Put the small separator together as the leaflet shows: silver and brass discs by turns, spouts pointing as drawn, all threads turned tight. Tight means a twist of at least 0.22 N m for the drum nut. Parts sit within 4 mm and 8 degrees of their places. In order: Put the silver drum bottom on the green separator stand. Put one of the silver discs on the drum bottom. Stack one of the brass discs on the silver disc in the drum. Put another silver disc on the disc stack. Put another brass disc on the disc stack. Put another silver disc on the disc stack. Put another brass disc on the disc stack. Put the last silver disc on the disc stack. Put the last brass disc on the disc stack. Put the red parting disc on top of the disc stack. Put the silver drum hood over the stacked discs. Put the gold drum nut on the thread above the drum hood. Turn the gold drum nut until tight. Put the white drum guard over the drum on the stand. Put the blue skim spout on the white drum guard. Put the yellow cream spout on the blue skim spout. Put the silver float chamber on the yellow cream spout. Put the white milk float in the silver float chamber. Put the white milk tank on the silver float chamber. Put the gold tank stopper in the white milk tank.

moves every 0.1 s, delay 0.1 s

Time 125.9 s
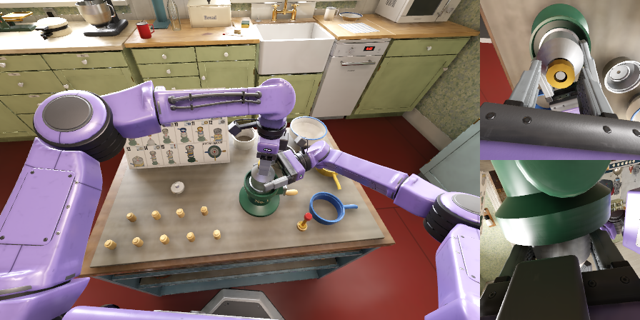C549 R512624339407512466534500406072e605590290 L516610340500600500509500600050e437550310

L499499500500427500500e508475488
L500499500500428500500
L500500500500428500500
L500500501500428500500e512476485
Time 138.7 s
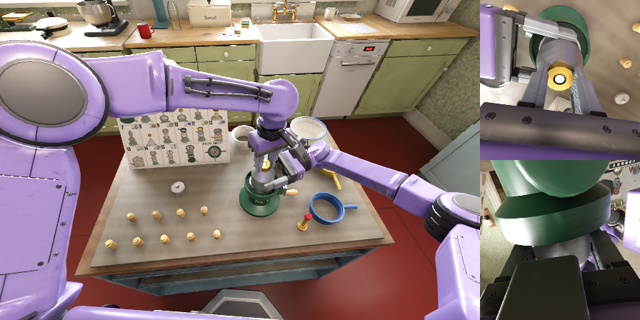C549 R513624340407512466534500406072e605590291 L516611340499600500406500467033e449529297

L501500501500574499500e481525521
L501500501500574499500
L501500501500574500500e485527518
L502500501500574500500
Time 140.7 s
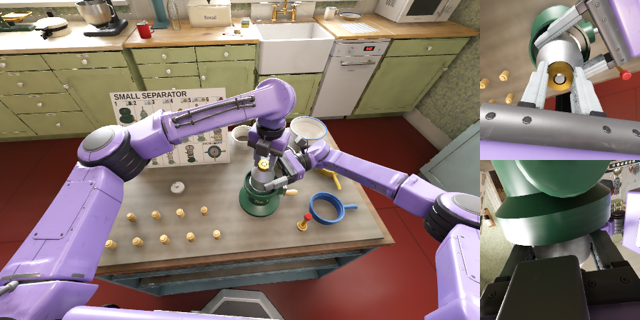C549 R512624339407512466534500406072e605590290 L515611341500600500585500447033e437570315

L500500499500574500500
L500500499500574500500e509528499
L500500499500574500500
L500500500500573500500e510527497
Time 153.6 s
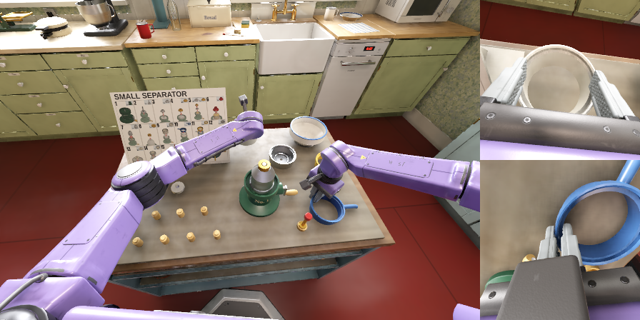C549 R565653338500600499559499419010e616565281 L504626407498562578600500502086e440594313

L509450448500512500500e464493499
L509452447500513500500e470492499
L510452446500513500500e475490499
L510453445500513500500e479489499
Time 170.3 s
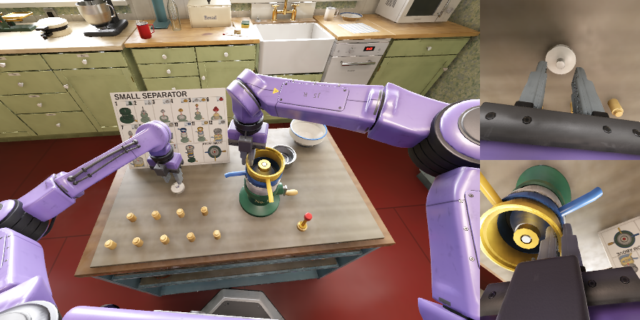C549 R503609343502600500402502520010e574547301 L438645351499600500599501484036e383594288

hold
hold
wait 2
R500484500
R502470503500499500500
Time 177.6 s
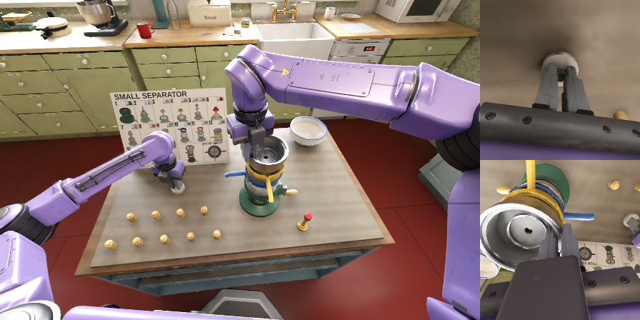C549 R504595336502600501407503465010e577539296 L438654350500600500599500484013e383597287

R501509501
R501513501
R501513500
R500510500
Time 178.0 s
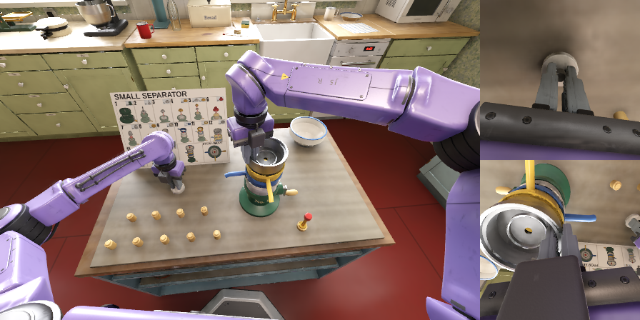C549 R504598336503600501406503465010e577540297 L438654350500600500599500484013e383597287

hold
hold
hold
R500501499500500500512
hold
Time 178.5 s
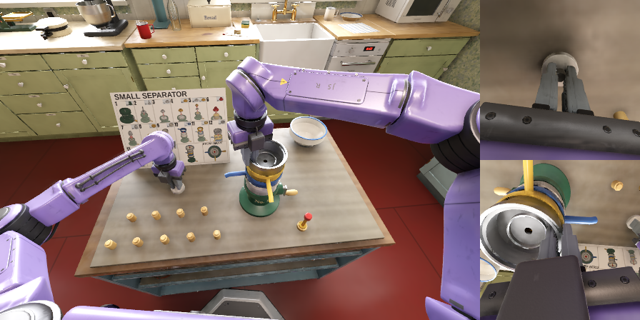C549 R504600336502600501406503465010e577542298 L438654350500600500599500484013e383597287

hold
hold
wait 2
R501483501 L503485500e501498502
R503468503501500501500 L507469499e501492505
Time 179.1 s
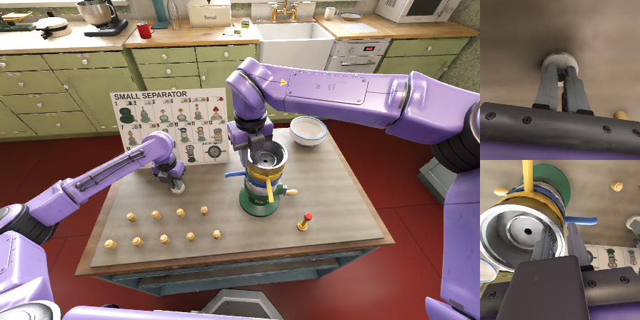C549 R504600336502600501406503465022e577542298 L438654350500600500599500484013e383597287

R515461516503500502500 L518453497e504488510
R529467530506500503513 L528445494
R543480544509500504500 L538443492
R550494552511500505500 L543444491
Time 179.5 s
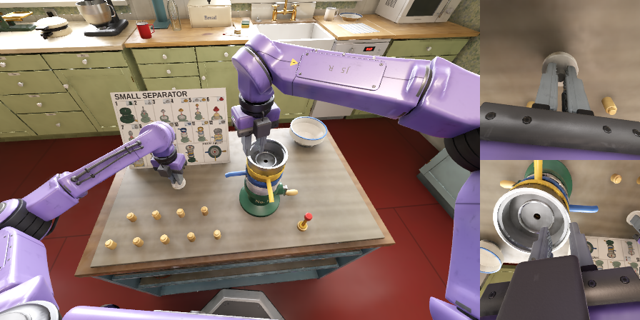C549 R508591340501600504406502465035e580538295 L442643350501600501599500484013e385594289

R552506555512500505500 L546445490
R551514555513500505500 L547447489e526474528
R549522554514500505500 L548447489
R548527554514500505500 L549448489
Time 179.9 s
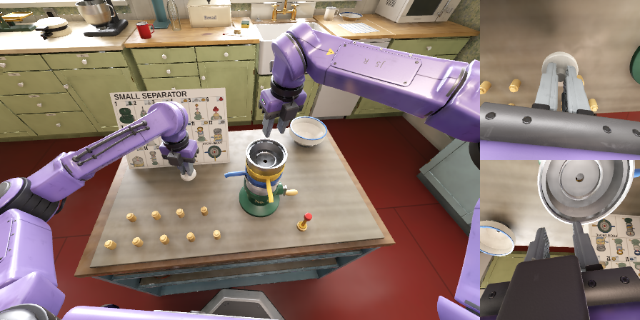C549 R523590357495599516406501465035e588541293 L456625347500600500599500484013e390586297

R546533553514500505500 L550448489
R545537552514500505500 L550448489
R542541551514500505500 L550448489e539461520
R540543550514500506500 L550448490e541462517
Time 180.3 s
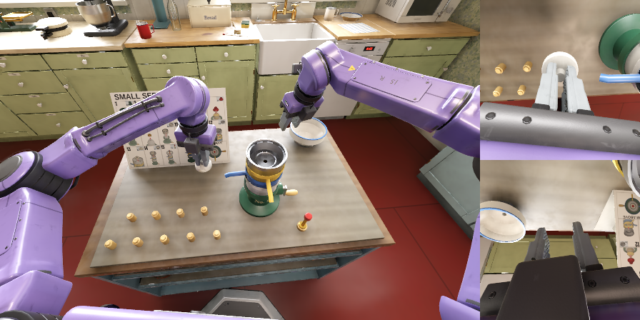C549 R537600374490595530406501465035e597550293 L472609344500600500599500484013e400575305

R538545549514500506500 L551449490e544462514
R537546549514500506500 L553451491e548462511
R535548548513500505500 L556455492
R531548547512500504500 L559460494
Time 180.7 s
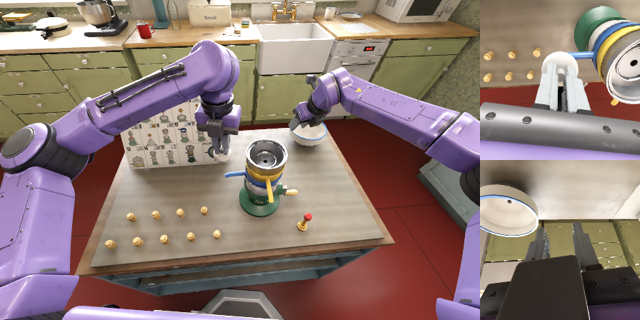C549 R550613389484589543406500465035e601561294 L488593341500600500599500484013e414563310

R523544541509500503500 L561475498
R514538533506500502500 L561491502
R506526521 L549509504e547506504
L533520504
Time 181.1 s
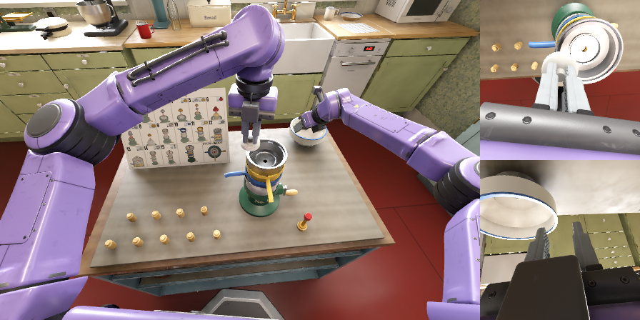C549 R558627403480583551406500465035e599571297 L506583340500600500599500484013e432553312

L517520502
L507513501
hold
hold
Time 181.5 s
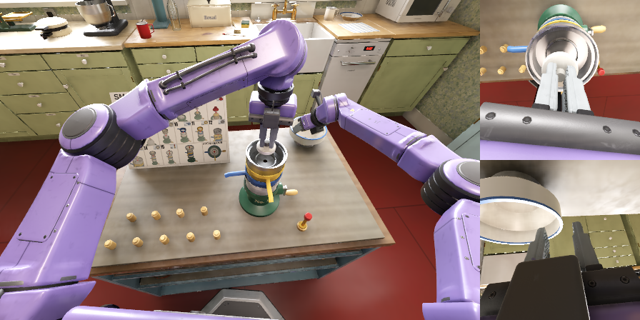C549 R559631406480583553406500465035e597574298 L515588341500600500599500484013e439557313

R500500500
hold
R499501501 L500502500
R498505505 L500510500
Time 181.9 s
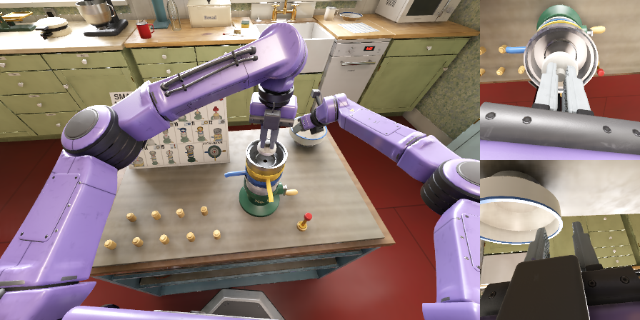C549 R559631406480583553406500465035e597574298 L515589341500600500599500484013e440558313

R496512511 L501520500
R494521517 L501527500
R492528520 L501529500
R493528519 L500526500e498520504
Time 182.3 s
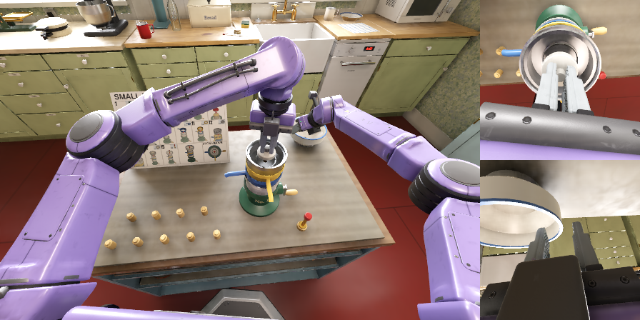C549 R557635409480583553407500465035e593576300 L515595341500600500599500484013e439560314

R494524515 L500520499
R496516509
hold
hold
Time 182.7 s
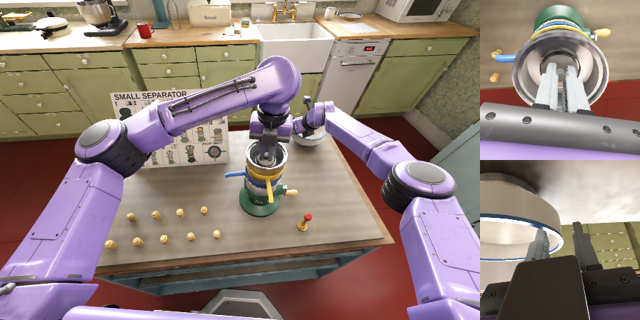C549 R555642414480583552407500464035e584582304 L516601341500600500599500484013e438566314

R500500501501500500465
hold
hold
hold
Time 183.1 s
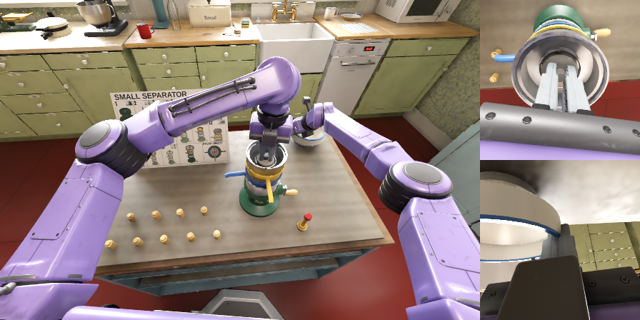C549 R555643414480582553406500465005e583582304 L516601341500600500599500484013e438566315

hold
hold
L500500500500500500517
hold
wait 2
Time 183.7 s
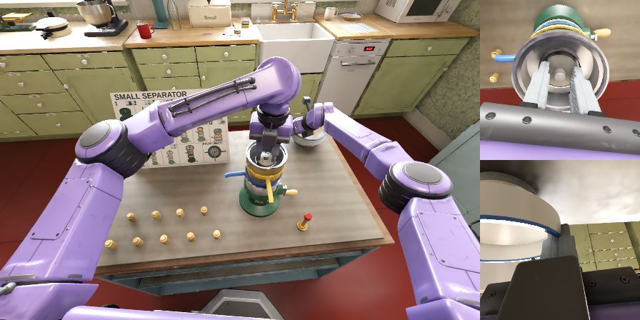C549 R555643414480582553406500465005e583582304 L516601341500600500599500484030e438566315

hold
L500500500
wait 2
R498485497 L499484500
R495469493 L496469500
R489452483 L481462499
R483443472 L463467497500500500540e468481495
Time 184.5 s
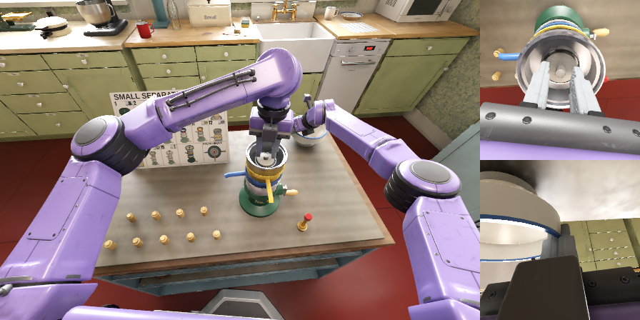C549 R554638413479582553406499465005e585580303 L515596341500600500599500484030e438564314

R476442464 L444481495500500500540e448492494
R472443459500500499500 L432493494500500500536e438502492
R470446457 L426501493e433507488
R470447455 L424505492
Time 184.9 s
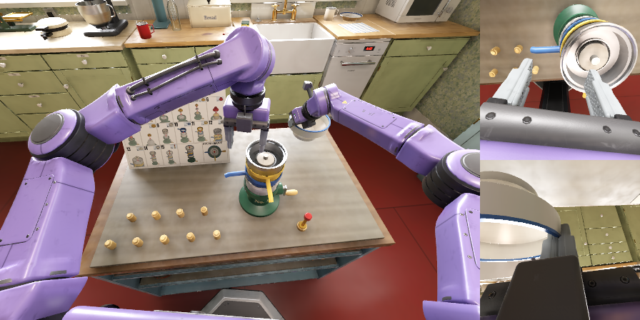C549 R547620402480582553406500465005e595569299 L499590340501600501599499484080e426559312

R470448454 L424506490
R470448453501499499500 L424507490
R469448453e509473485 L423506490e438512467
R468449453e505474487 L423506491e442513464
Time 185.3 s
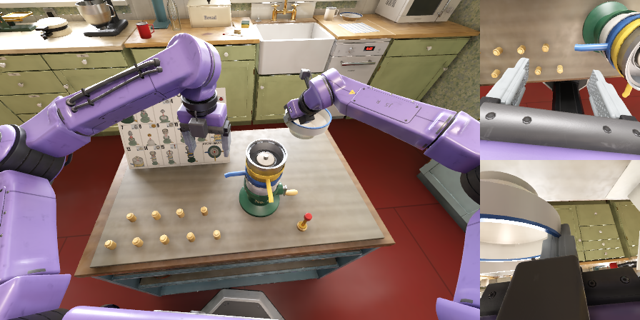C549 R538604388480582553406500465005e600559293 L475592337501600501599499484080e404562306

R468449453500500498500 L423505491e446514460
R468450453 L423504491
R467451452 L424503491
R465454451 L426503492
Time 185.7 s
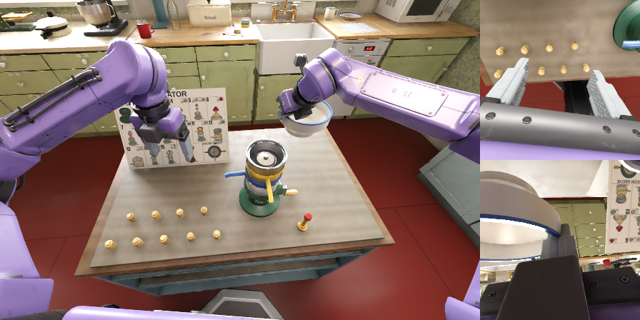C549 R528589374481583553406501465005e602550289 L451593334501600501599499484080e386566294

R463457450501499499500 L435502493
R461461448 L446502494
R459467447 L465501496
R456475445
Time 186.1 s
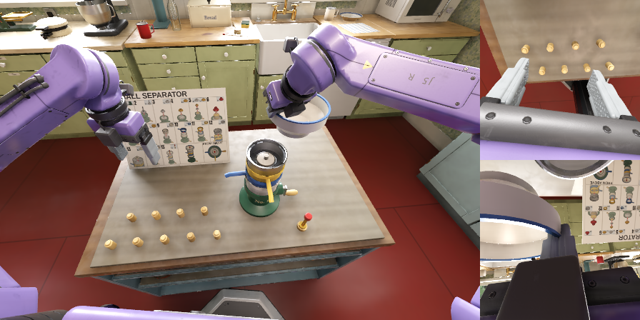C549 R517576358481582554406502465005e600542286 L431593332501600501599499484080e375569280

R454486445 L493500499
R455497448501500499500
R463510458
R473518469
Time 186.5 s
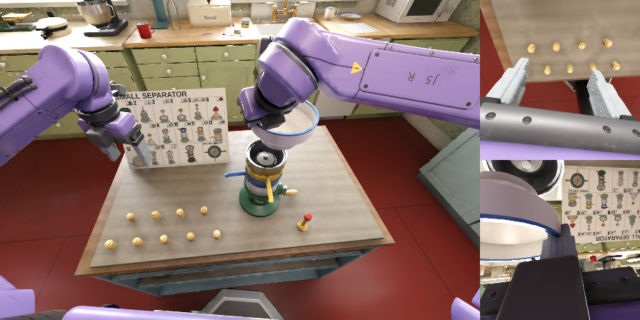C549 R503572341482582554406502465005e594535285 L428594332500600500599500484080e373569277

R485517482
hold
hold
hold
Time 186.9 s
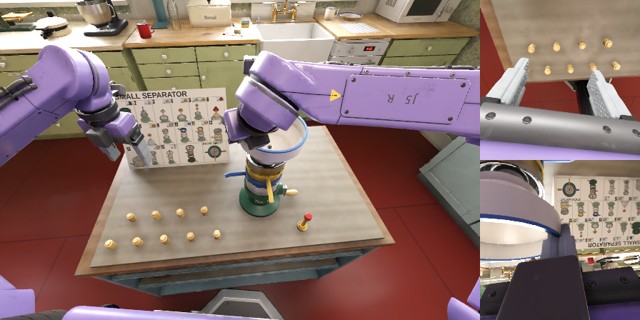C549 R498577335482582554406502465005e590534287 L428594332500600500599500484080e373569277

hold
R499503500500500499500
R498507501
R498512501
R498514501
